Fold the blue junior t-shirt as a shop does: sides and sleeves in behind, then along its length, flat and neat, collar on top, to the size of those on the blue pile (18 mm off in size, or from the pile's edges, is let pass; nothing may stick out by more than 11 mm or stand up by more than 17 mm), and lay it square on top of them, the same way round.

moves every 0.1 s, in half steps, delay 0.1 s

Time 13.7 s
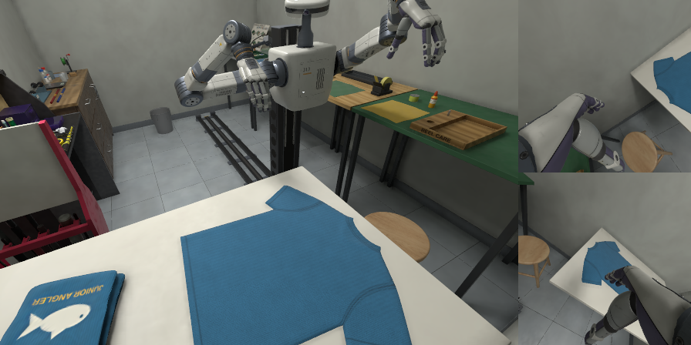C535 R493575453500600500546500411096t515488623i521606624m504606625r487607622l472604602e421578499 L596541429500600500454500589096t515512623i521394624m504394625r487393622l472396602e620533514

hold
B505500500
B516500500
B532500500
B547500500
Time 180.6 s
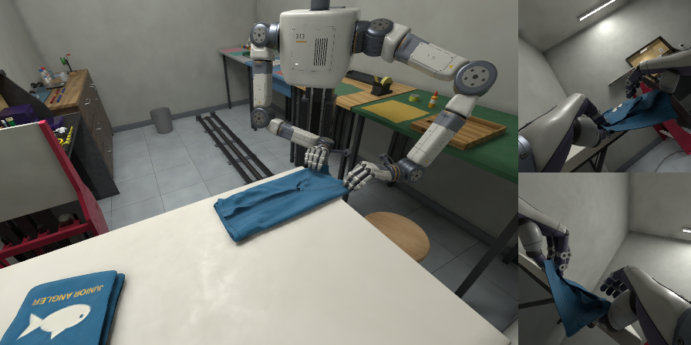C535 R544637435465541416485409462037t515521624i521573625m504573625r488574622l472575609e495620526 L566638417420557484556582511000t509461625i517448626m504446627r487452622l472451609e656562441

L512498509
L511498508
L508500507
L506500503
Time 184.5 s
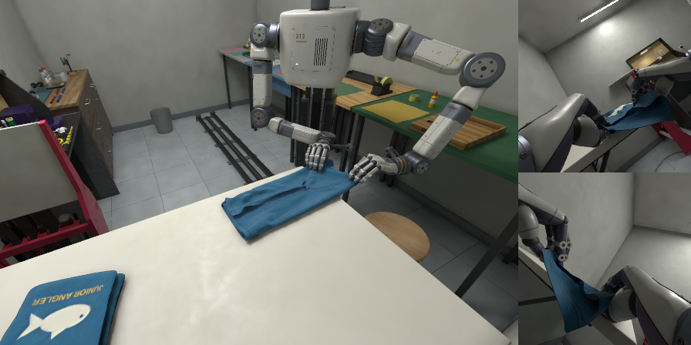C535 R545635437466548419481412456002t515539624i521556626m504556625r488551622l472552610e494621528 L571632420420558484557582512000t509461625i517448626m504446627r487453622l472451609e662557445

R506476503503500496500 L505460502503500496500
R506474503503500494500 L504460500504500495500
R506470503505500493500 L502458499503500494500
R505470504505500493500 L499456498505500493500
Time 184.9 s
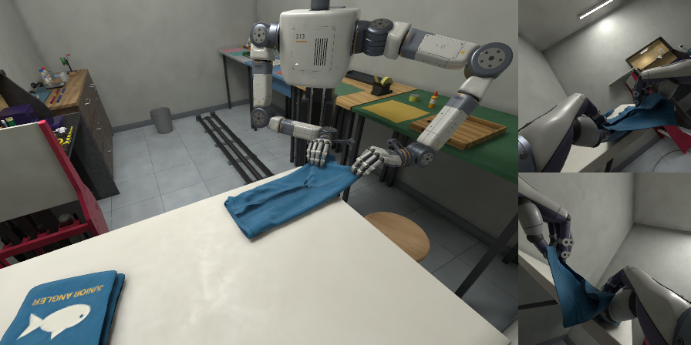C535 R547631437468550419478413455002t515539624i521556626m504556625r488550622l472552610e495621528 L572625420422561485559580513000t509461625i517448626m504446627r487453622l472451609e667552449

R501468502505500493500 L496454497504500491500
R500468500506500490500 L494452494506500490500
R499466498508500486500 L492450493508500486500
R500464500509500483500e502500499 L489450492511500483500
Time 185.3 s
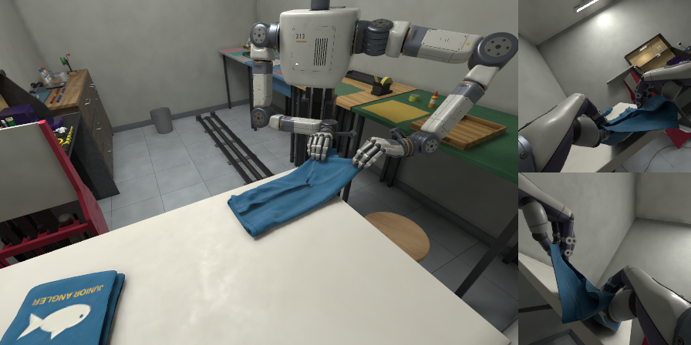C535 R547625438471555421474417452002t515539624i521556625m504556625r488550622l472552610e495621529 L572617420426566487564575516000t509461625i517448626m504446627r487453622l472451609e671547454

R497464499512500480500e502500499 L489450492513500479500
R497464499512500477500 L488452491512502477500
R497468499513500474500 L488454491514500476500
R497472499515500473500 L485460490514500476500
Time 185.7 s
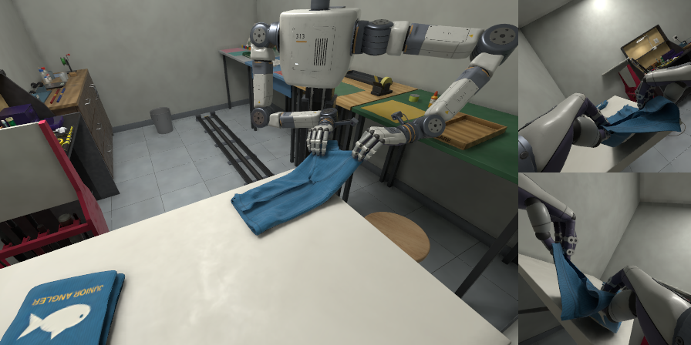C535 R547619438479564426463425445002t515539624i521556625m504556625r488550622l472552610e495621529 L570608418435576494574564521000t509461625i517448626m504446627r487453622l472451609e675542459

R494476497516500475500 L481466490516500475500
R490480494518500474500 L476470486515500473500
R483482489517500472500 L470474483517500472500
R479484487516500471500 L465476478517500472500
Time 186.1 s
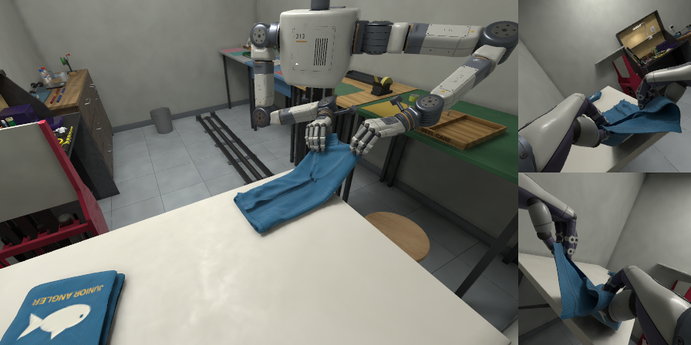C535 R546615437491574433451438438002t515539624i521556625m504556625r488550622l472552610e497621531 L566602416449586501583549526000t509461625i517448626m504446627r487453622l472451609e675540459

R473486485517500472500 L464480477517500472500
R473488485517500472500e496498493 L461484476515498473500e453458441
R473492485516500475500 L464488477514498476500e454462446
R473494485512502477500 L465490478513498479500e451464449
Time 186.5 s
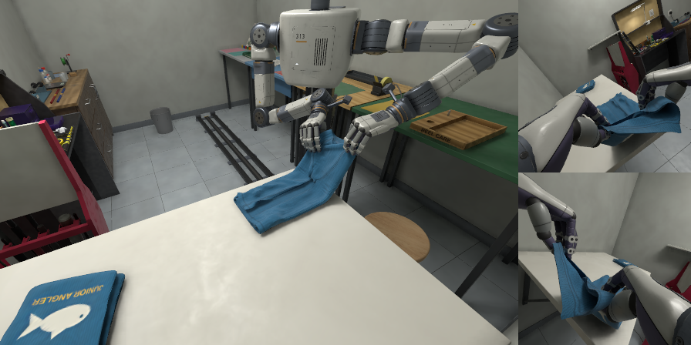C535 R542612435506581442441455433002t515539624i521556625m504556625r488550622l472552610e498621530 L560599413464593510590531530000t509461625i517448626m504446627r487453622l472451609e668534449

R476496486512502480500 L470492480510498481500e452464456
R481496490509500483500 L475494484507500484500
R490498494 L484496493504500491500
R495500498503500496500 L494498497
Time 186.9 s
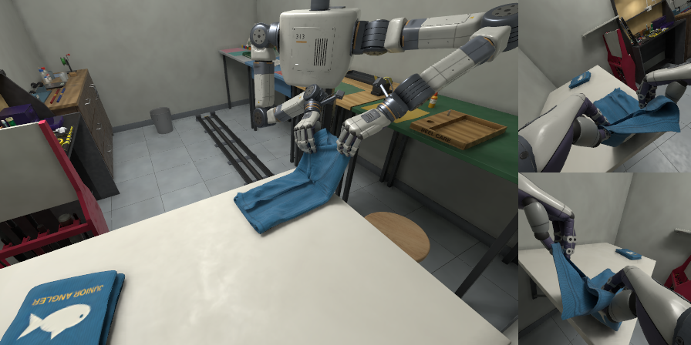C535 R538612433516584447436468430002t515539624i521556625m504556625r488550622l472552610e498621529 L555598409475596516593519532000t509461625i517448626m504446627r487453622l472451609e660527441

hold
hold
hold
hold
hold
